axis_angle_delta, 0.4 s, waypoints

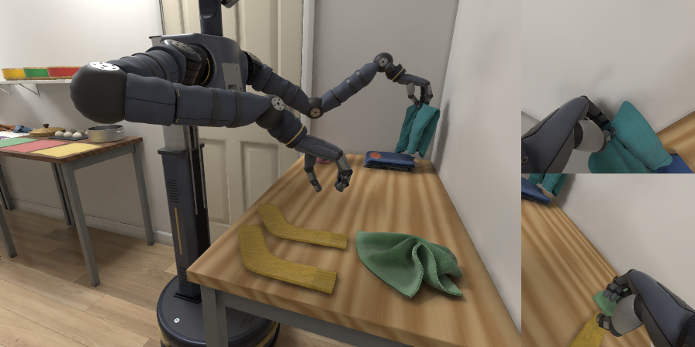R 479 -244 923, 16 6 -98, 93 33 17, 30, tips 15 24 124, 21 69 125, 4 69 125, -13 70 122, -28 71 109. L 723 376 1049, 26 0 -96, -96 1 -26, 0, tips 18 -46 122, 16 -60 126, 4 -53 125, -13 -49 121, -27 -51 109. Base. Camera 569 -894 1172, -35 88 -32, 93 37 -2

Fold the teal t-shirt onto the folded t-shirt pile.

right position: 0.0 0.0 0.0; gripper: 3.0; thumb: 0.0 0.1 0.0; index: 0.0 0.0 0.0; middle: 0.0 0.0 0.0; ring: 0.0 0.0 0.0; little: 0.0 0.0 0.0
left position: 0.0 0.0 0.0; rotation: 0.90 0.07 0.44 0.2; thumb: 0.0 -2.4 -1.3; index: 0.3 2.3 -1.0; middle: 0.1 0.9 -0.5; ring: 0.0 0.0 0.0; little: 0.0 0.0 0.0
base: 0.0 0.0 0.0
